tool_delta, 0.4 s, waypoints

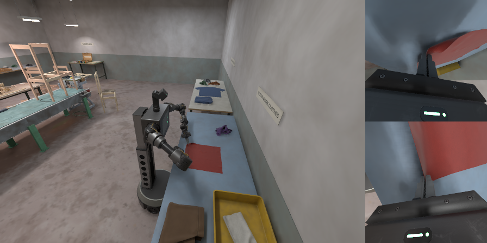R 28 1147 1107, 48 85 20, 88 -46 -14, 2. L 88 1149 1455, 26 70 -66, 88 -46 -15, 2. Base. Camera 1180, 1 50 86, 100 -2 0

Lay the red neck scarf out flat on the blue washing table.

R500496501500500500502 L501495501499500501499 B500500500
